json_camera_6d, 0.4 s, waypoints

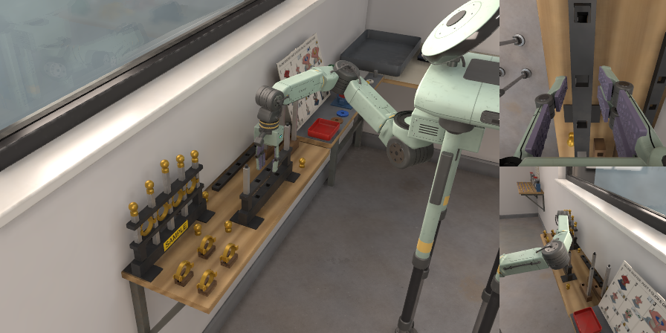R 61 -7 1777, 0 84 54, -88 -26 39, 40. Base. Camera 1096, 0 -84 -55
{"arm": {"position": [0.061, -0.007, 1.777], "rotation": [-0.468, 0.478, -0.744, -0.884, -0.257, 0.391], "gripper": 0.040}, "base": [0.000, 0.000, 0.000]}

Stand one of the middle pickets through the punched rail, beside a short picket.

{"arm": {"position": [0.055, -0.093, 1.803], "rotation": [-0.465, 0.480, -0.744, -0.885, -0.253, 0.390], "gripper": 0.040}, "base": [0.000, 0.000, 0.000]}
